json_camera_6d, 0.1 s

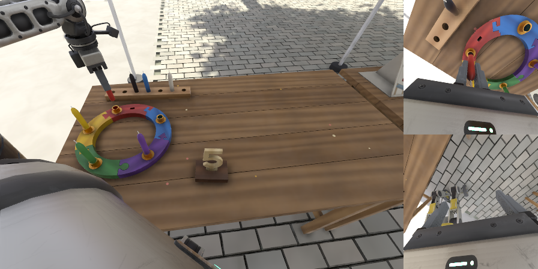R 439 133 110, 0 64 77, 85 40 -33, 110. L -309 -160 554, 0 64 77, 57 63 -52, 16. Base. Head 31 50. Camera 456, 0 -64 -77
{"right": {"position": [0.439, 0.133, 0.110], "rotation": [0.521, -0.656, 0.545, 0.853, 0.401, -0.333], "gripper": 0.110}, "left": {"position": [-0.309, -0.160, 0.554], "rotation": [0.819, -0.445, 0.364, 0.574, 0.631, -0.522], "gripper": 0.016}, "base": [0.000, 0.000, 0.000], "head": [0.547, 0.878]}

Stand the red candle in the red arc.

{"right": {"position": [0.439, 0.133, 0.111], "rotation": [0.521, -0.656, 0.546, 0.854, 0.401, -0.333], "gripper": 0.110}, "left": {"position": [-0.312, -0.148, 0.564], "rotation": [0.819, -0.443, 0.365, 0.574, 0.630, -0.523], "gripper": 0.000}, "base": [0.000, 0.000, 0.000], "head": [0.547, 0.878]}
